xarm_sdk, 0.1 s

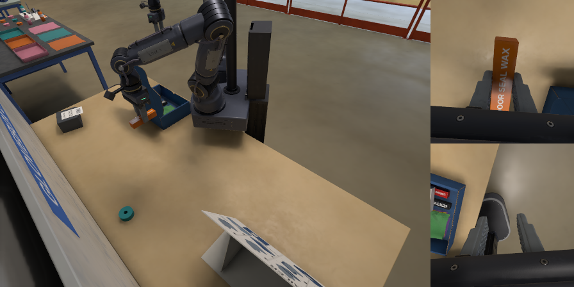R 445 -306 1147, 0 0 -100, -17 -98 0, 38. L 246 444 1118, 0 0 -100, 84 -55 0, 25. Base. Camera -198 1098 1675, 18 -69 -70, -98 -19 -6
right.set_servo_cartesian([445.3, -306.0, 1147.5, 180.0, 0.2, -10.0])
right.set_gripper_position(292)
left.set_servo_cartesian([246.3, 444.4, 1117.8, -179.8, 0.0, 56.7])
left.set_gripper_position(191)
base.move(0.0, 0.0, 0.0)

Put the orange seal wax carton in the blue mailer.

right.set_servo_cartesian([445.2, -305.9, 1147.6, 180.0, 0.3, -10.0])
left.set_servo_cartesian([280.0, 417.5, 1139.7, -180.2, -0.2, 49.5])
left.set_gripper_position(122)
base.move(0.1, 0.1, 0.0)
